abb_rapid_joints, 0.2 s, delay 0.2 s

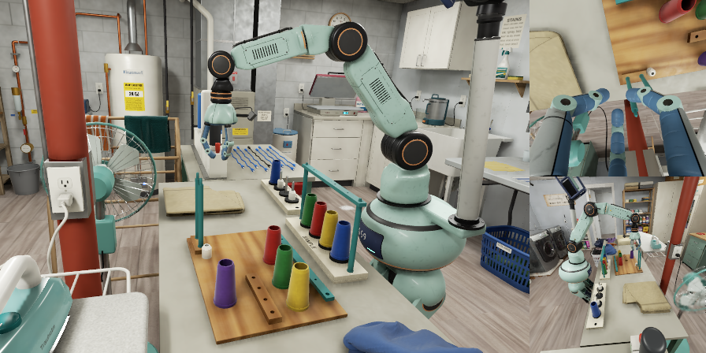R joints 9 25 76 1 71 -62, 540 -86 279, 0 0 -100, 60 80 -1, 27, tips 0 -21 147, 19 11 146, -18 10 147. Torso joints 270. Base. Camera 683 919 525, -26 -92 -29, -97 25 5
MoveAbsJ [9.1,24.9,76.1,1.1,71.1,-62.2], vmax, fine, tool0;
g_MoveTo 26.6;
Set_thumb [0.0,-21.3,146.7];
Set_index [18.5,10.6,146.5];
Set_middle [-18.5,10.5,146.7];
Set_torso [269.9];
Set_base [0.0,0.0,0.0];

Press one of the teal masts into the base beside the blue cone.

MoveAbsJ [1.5,32.7,62.4,0.1,76.8,-53.1], vmax, fine, tool0;
g_MoveTo 26.9;
Set_thumb [0.0,-21.6,146.9];
Set_index [19.1,10.5,146.9];
Set_middle [-18.8,10.5,146.8];
